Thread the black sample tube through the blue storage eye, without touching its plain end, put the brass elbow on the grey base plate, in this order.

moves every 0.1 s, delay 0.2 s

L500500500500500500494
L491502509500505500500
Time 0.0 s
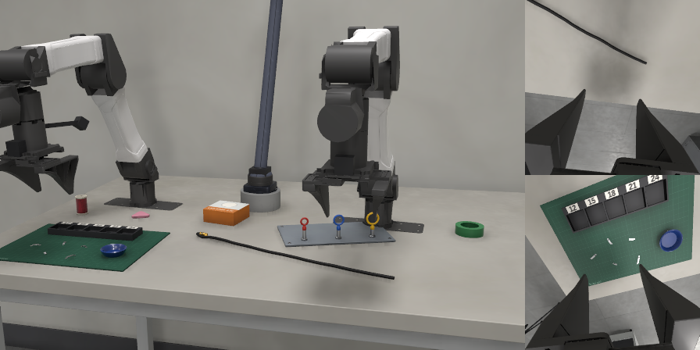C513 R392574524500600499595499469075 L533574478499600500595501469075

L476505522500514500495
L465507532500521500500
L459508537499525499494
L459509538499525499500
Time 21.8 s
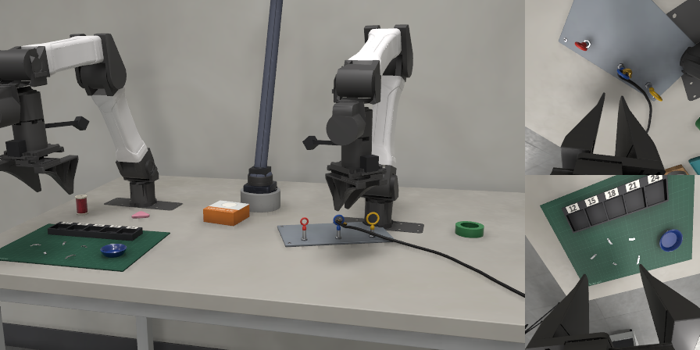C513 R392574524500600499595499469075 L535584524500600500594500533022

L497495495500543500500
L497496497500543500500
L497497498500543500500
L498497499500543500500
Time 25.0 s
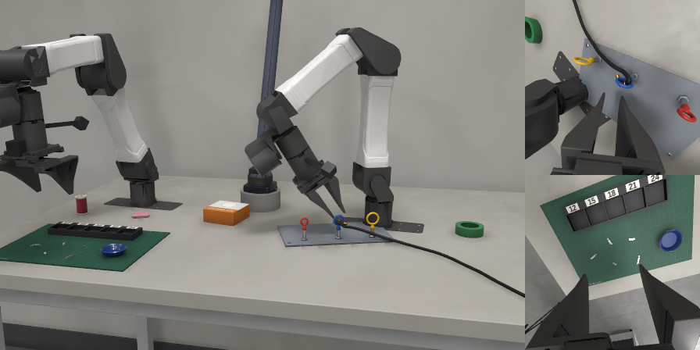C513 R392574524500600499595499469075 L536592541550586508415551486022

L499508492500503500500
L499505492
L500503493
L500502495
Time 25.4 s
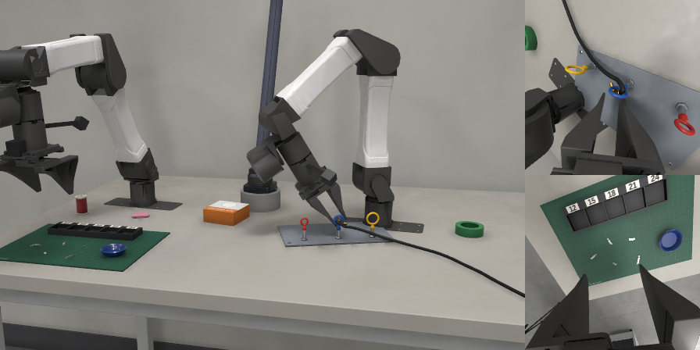C513 R392574524500600499595499469075 L536596538550586507414550489022

hold
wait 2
L499501498
L500500497499500501494
hold
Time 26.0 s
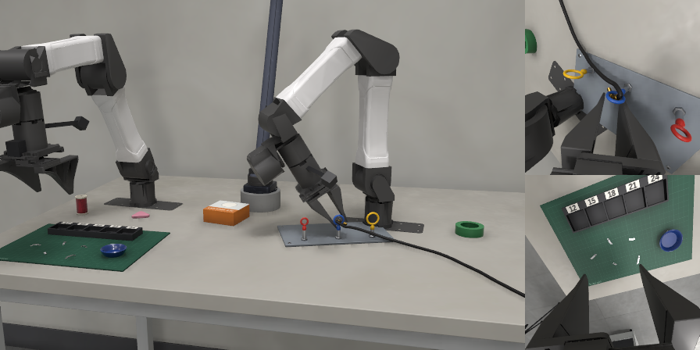C513 R392574524500600499595499469075 L536596537550586507414551489022

hold
L499501499500501500494
hold
L499501499499501500497
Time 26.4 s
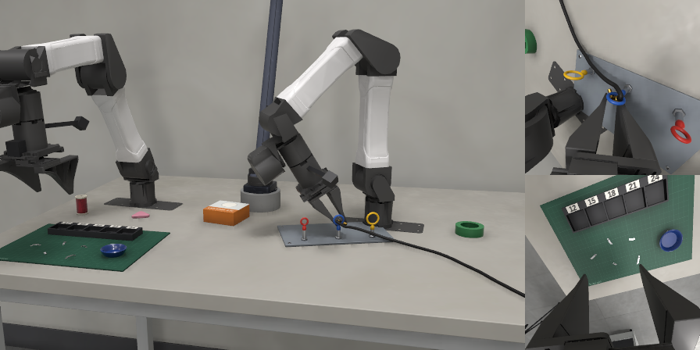C513 R392574524500600499595499469075 L536596537550586507414550488011

hold
L499500498499500500497
hold
L499500499
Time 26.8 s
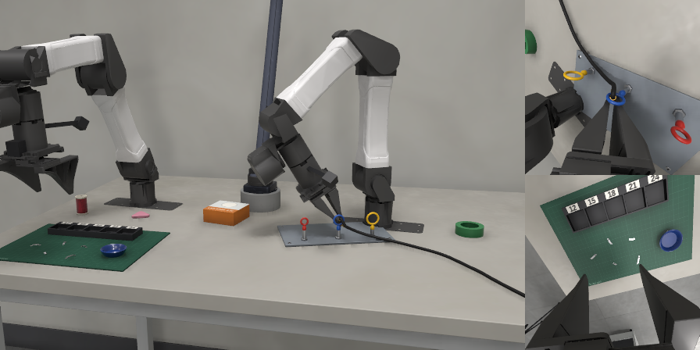C513 R392574524500600499595499469075 L536596537550586507414551489007

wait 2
L499500502
L498500505
L497499507
L496499509
L495500511501495501500
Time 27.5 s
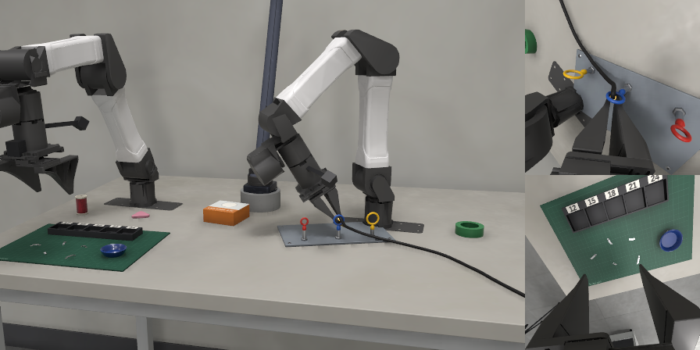C513 R392574524500600499595499469075 L536596537550586506414550489007

L494500514501489501500
L491501515501484501500
L489502517501481501500
L485503518502479502500
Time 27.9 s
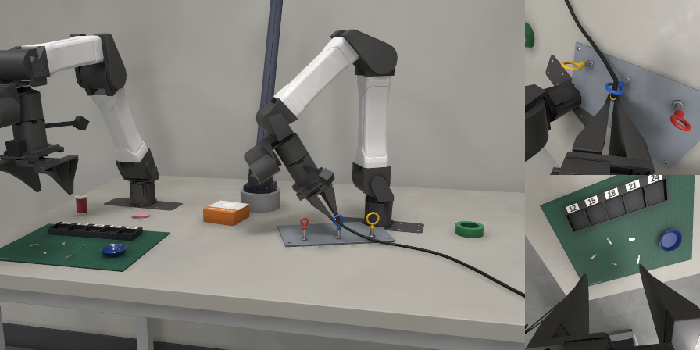C513 R392574524500600499595499469075 L534596540549587507414550485007

L482504518502479504500
L485504514502485504500
hold
hold
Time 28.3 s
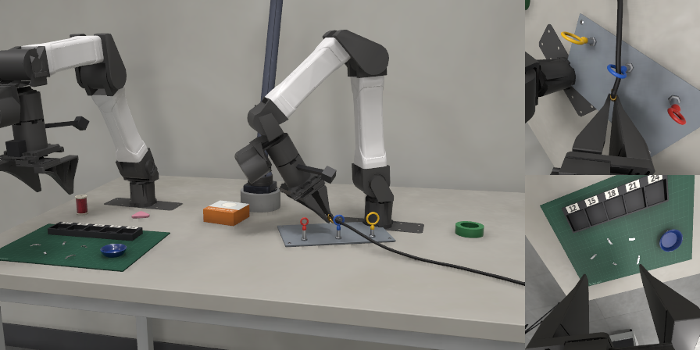C513 R392574524500600499595499469075 L530596544545588517420548465007

hold
L489503505499494506500
L480505507496489510500
L476506508494487513500
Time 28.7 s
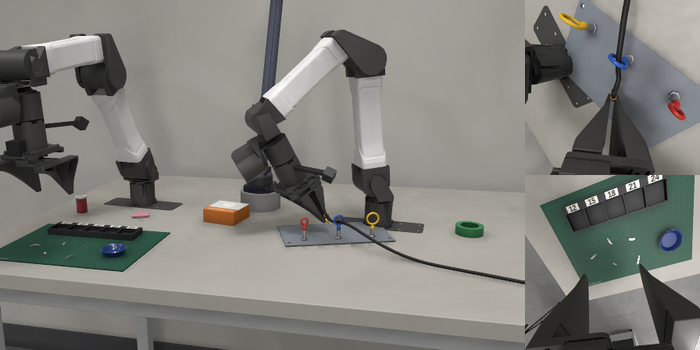C513 R392574524500600499595499469075 L528597546543588520421547460007

L476506508493487513500
L477507507493489513500
L479508506493490512500
L485508504494493510500
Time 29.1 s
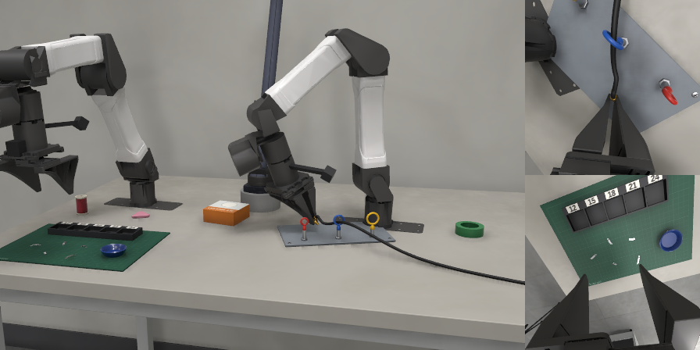C513 R392574524500600499595499469075 L520599548526595517423531445007

L490507503496496507500
L494506502497498505500
L496505501
L496505501
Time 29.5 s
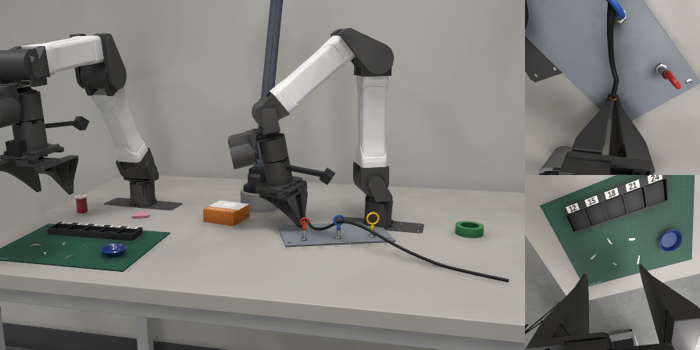C513 R392574524500600499595499469075 L515601549515598512425519437007

L497504501500500502500
L497504501
L497504501500500502500
hold
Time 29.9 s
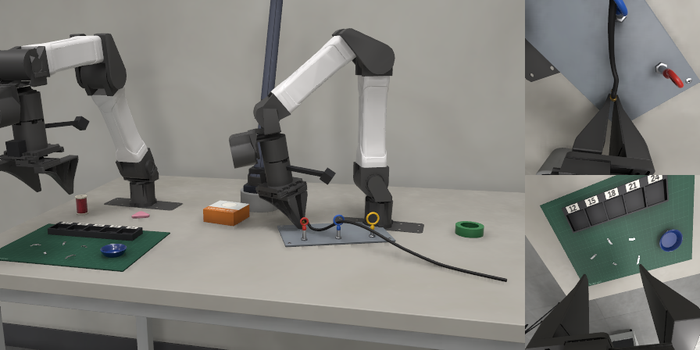C513 R392574524500600499595499469075 L515601549513599510425517436007

L497505501
L496506501501500502507
hold
L496504501501500502515
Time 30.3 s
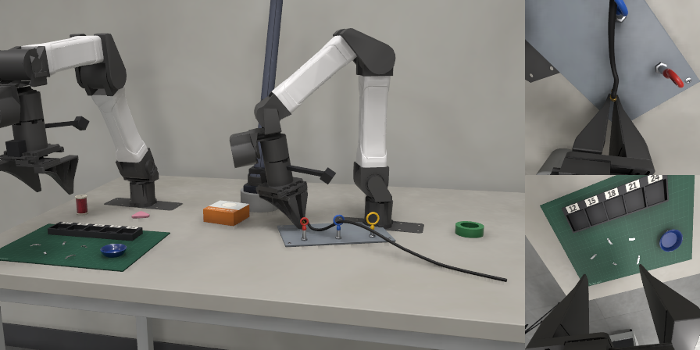C513 R392574524500600499595499469075 L515601549513599509425516436007

L495504500500500502500
L491504497498501504506
L491502496
L489498495498501505504
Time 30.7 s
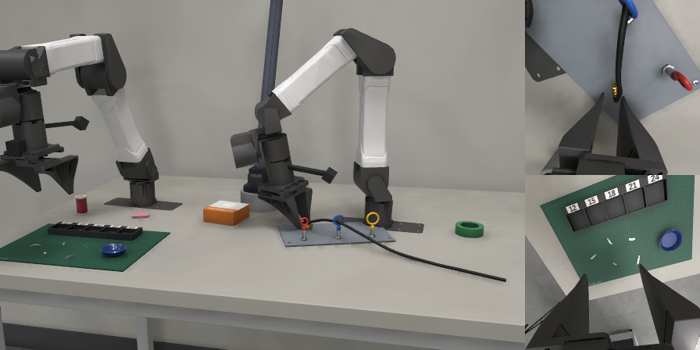C513 R392574524500600499595499469075 L517601550515598511426519436025

L489488495497501506500
L489476494495501508500
L492465496495501507500
L496458498495500505505
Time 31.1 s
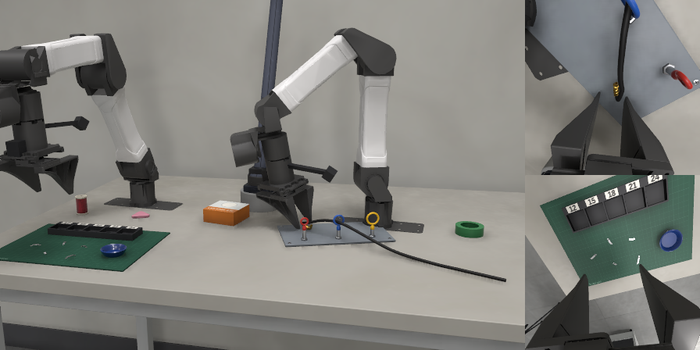C513 R392574524500600499595499469075 L516599550514598511426518436035

L498452499496500504500
L500451498496500504500
L502465498
L502483499
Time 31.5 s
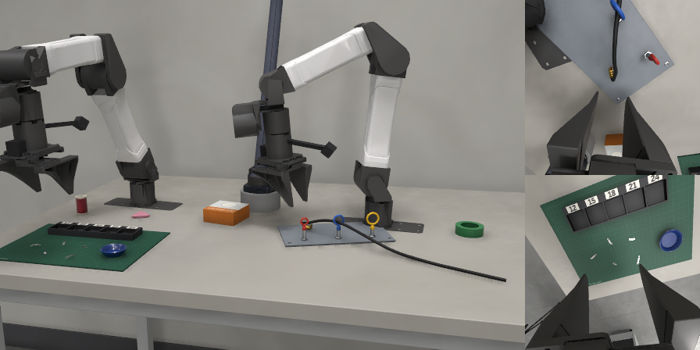C513 R392574524500600499595499469075 L514583549506600505424508436040

hold
hold
hold
hold
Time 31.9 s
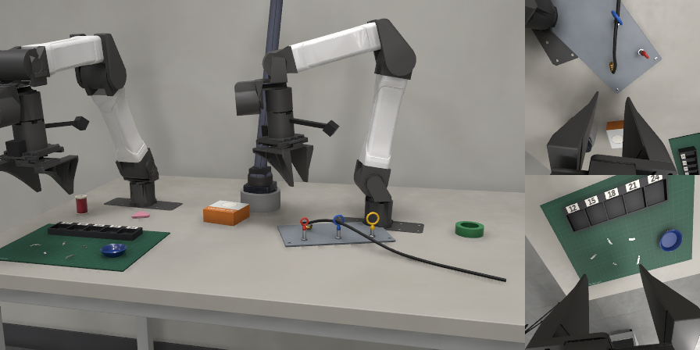C513 R392574524500600499595499469075 L514576549504600504423506436040

hold
hold
hold
hold
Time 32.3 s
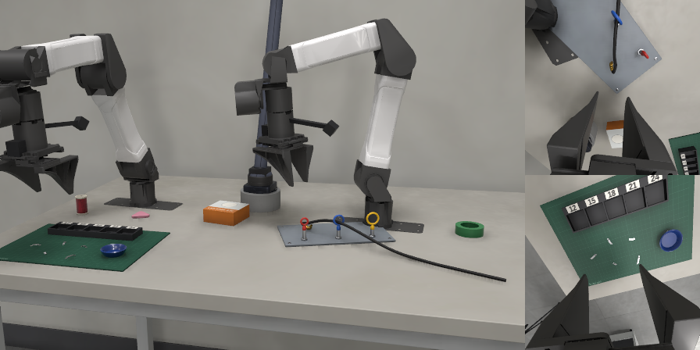C513 R392574524500600499595499469075 L514576549504600504423506436040

hold
hold
hold
hold
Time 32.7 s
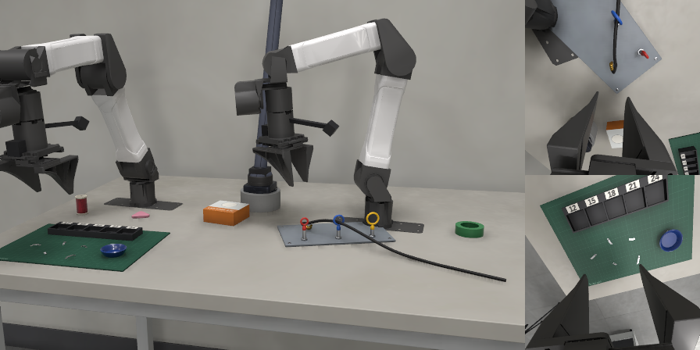C513 R392574524500600499595499469075 L514576549504600504423506436040

hold
hold
hold
hold
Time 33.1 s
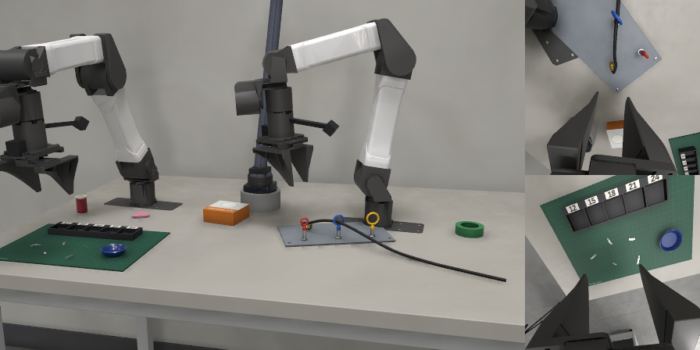C513 R392574524500600499595499469075 L514576549504600504423506436040

done
